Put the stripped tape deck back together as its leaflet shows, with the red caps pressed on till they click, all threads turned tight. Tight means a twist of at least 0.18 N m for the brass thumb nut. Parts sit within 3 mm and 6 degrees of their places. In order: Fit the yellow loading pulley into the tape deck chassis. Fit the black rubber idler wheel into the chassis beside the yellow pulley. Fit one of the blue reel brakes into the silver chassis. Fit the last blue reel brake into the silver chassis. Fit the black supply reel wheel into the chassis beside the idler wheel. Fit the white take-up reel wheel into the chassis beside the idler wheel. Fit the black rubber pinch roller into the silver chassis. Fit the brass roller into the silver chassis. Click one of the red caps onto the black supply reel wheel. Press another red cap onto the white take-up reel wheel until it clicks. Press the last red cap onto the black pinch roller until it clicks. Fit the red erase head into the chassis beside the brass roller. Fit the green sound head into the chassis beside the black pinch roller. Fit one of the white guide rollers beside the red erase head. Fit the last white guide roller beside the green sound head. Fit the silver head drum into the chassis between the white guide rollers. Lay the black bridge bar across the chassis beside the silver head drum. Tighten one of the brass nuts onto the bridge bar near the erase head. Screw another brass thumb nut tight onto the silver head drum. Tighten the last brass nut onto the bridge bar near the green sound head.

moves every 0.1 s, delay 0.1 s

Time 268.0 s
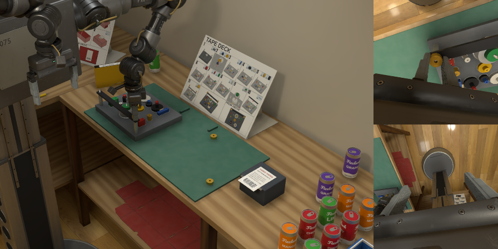C535 R409707580500600500428500430110e374623529 L449810704500600500483500599024e485696741

L500500500500565500500
L500500500500568500500
L500500500500569500500
L500500500500568500500
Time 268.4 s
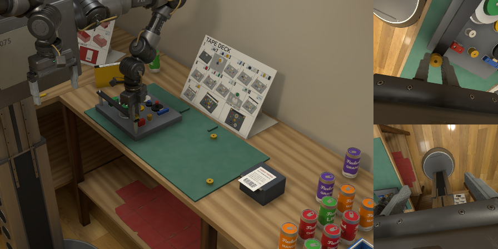C535 R409707580500600500428500430110e374623529 L449810704500600500556500583023e485697741

L500500500500568500500
L500500500500569500500
L500500500500568500500
L500500500500568500500
